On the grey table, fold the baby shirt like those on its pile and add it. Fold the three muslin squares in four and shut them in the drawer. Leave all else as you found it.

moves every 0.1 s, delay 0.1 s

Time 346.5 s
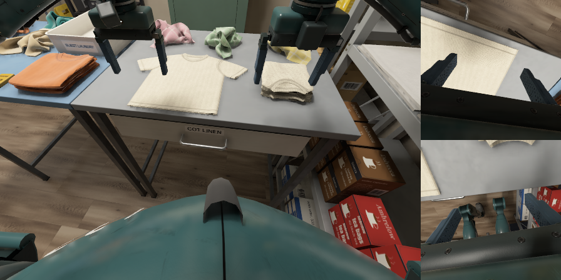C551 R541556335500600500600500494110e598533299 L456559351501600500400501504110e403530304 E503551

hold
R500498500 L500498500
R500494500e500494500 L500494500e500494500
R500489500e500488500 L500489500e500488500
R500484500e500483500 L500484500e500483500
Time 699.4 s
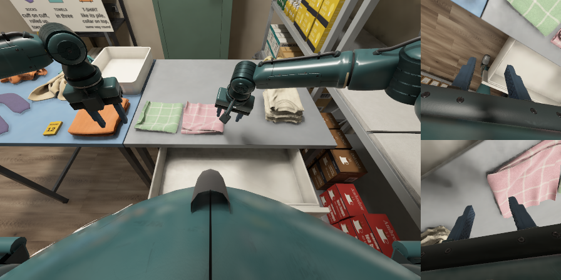C553 R515615365490594533403484517059e581538311 L430594336500600500596500527050e379534280 E500553

R494510518501495500503
R496509515501497500500
R496509515501497500496
R497510515501497500500
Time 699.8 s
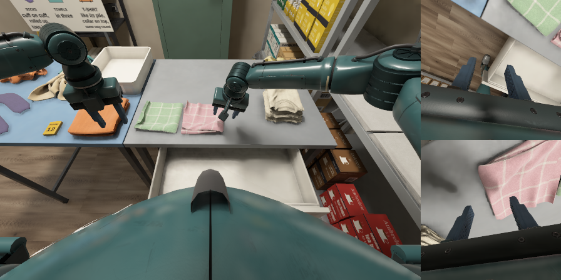C553 R513620373489593534402484510058e576542312 L430594336500600500596500527050e379534280 E500553

R497510513500498500500
R497508512500498500500
R497507510501498500500
R499506508
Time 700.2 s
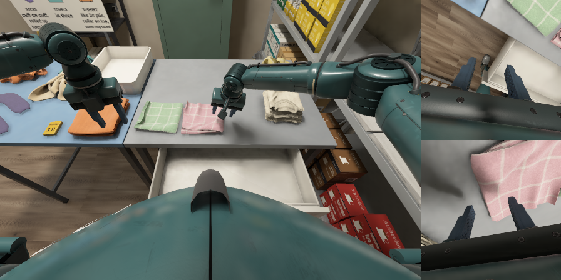C553 R512623378488593534401484507058e572546313 L430594336500600500596500527050e379534280 E500553

R500503504
hold
hold
hold
hold
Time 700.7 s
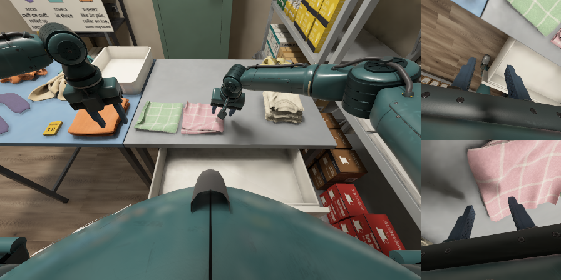C553 R512624379488593534401484507058e571547313 L430594336500600500596500527050e379534280 E500553

R500500501
hold
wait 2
R497504501
R494508501
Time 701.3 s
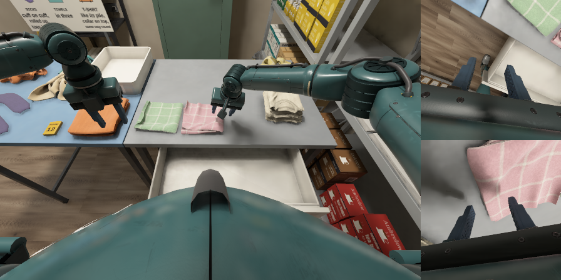C553 R512624379488593534401484507058e570547313 L430594336500600500596500527050e379534280 E500553

R492511501
R494511501
R496510500
R499509501
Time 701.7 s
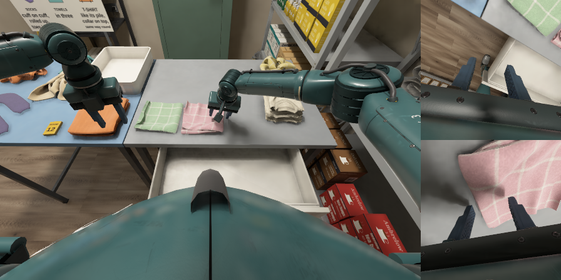C553 R509629379488593534401484507058e567551313 L430594336500600500596500527050e379534280 E500553

R499508500
R499508500
R500506500
R500505500
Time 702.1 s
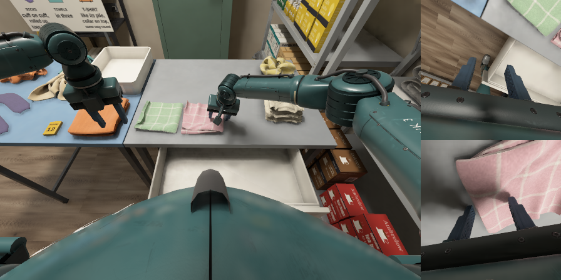C553 R509632379488593534401485507058e566552313 L430594336500600500596500527050e379534280 E500553

hold
hold
R500506500499500500494
hold
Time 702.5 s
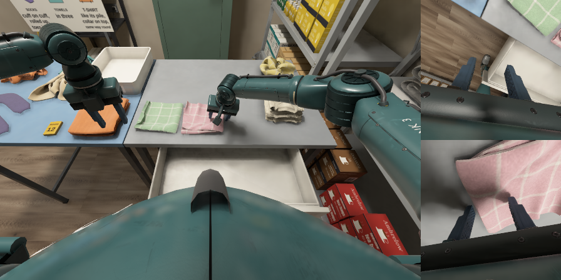C553 R509632380489594534401486507052e565553313 L430594336500600500596500527050e379534280 E500553

R499505500
R498505500500499502500
R498505500500499502493
hold
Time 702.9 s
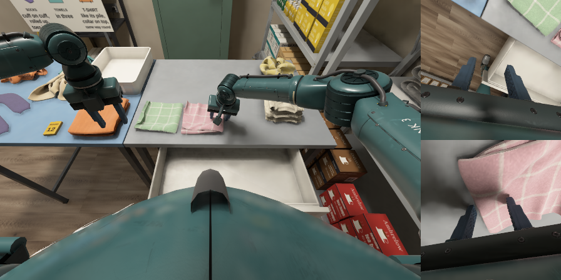C553 R510632380490594534401486507046e566553313 L430594336500600500596500527050e379534281 E500553

hold
hold
R495504500500499502493
hold
hold
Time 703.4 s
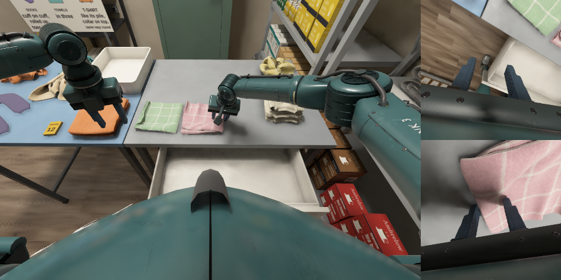C553 R510632380490594534401487507040e565553313 L430594336500600500596500527050e379534280 E500553

hold
R495504500500500502492
Re498499500
hold
hold
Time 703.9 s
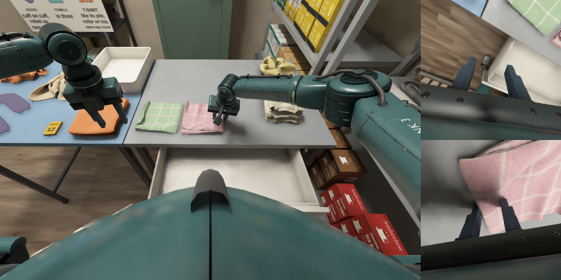C553 R510632380490594534401487507032e565552313 L430594336500600500596500527050e379534280 E500553

R496503500500499502492
hold
R497503500
hold
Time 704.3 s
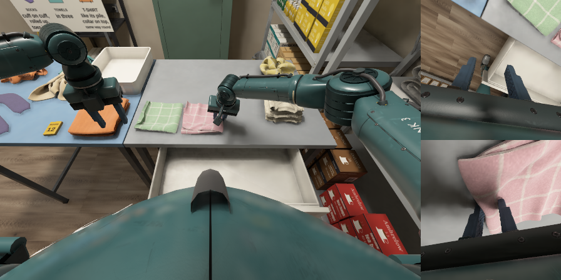C553 R509632380489593534401486507025e565552313 L430594336500600500596500527050e379534280 E500553

R497503500500500502493
hold
R498503500
hold
R498503500500500501493
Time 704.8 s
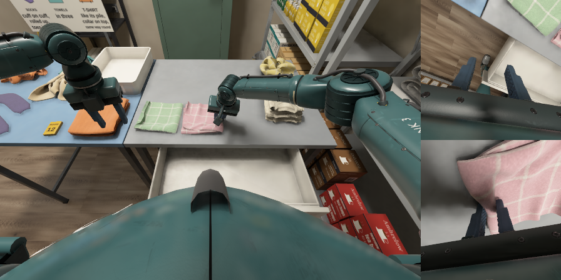C553 R509632380488593534401485507019e565552313 L430594336500600500596500527050e379534280 E500553

hold
hold
hold
R498503500500499500493
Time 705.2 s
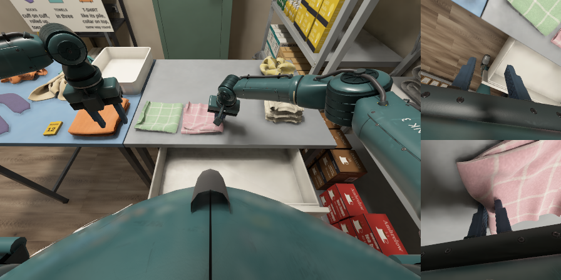C553 R509632380488593534401485507014e565552313 L430594336500600500596500527050e379534280 E500553

hold
hold
hold
R500503500500500500494
hold
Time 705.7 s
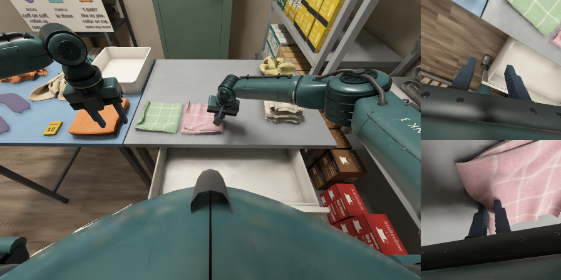C553 R509632380488593534401485506012e565552313 L430594336500600500596500527050e379534280 E500553

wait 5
R500499499
R499494499
R499490500
R499486500500500500495
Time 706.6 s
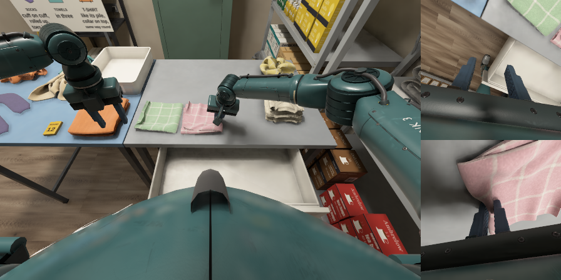C553 R508631379488593534401485506010e566551313 L430594336500600500596500527050e379534280 E500553

R498484500500501500495
R498482501
R498480500499500499500
R498478500500499498500
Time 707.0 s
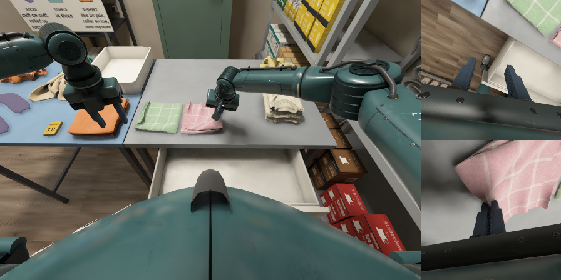C553 R507622379488593534401485507003e567547313 L430594336500600500596500527050e379534280 E500553

R497476499500499496500
R497475499500500494500
R497473499500500494500e492479502
R498472499500499494500
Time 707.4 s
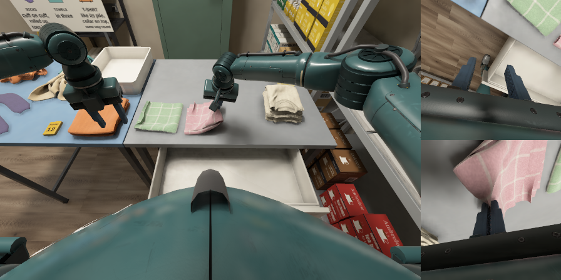C553 R506613379494594534401491506003e565540314 L430594336500600500596500527050e379534280 E500553

R498472499500499495500
R498473498500500497500
R500474498500500498500
R502473498
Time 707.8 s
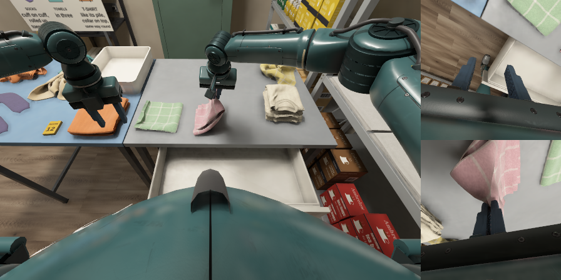C553 R505601378499594534400497505003e564532314 L430593336500600500596500527050e379534280 E500553

R503473498
R504474496
R504475496e505484498
R504476496
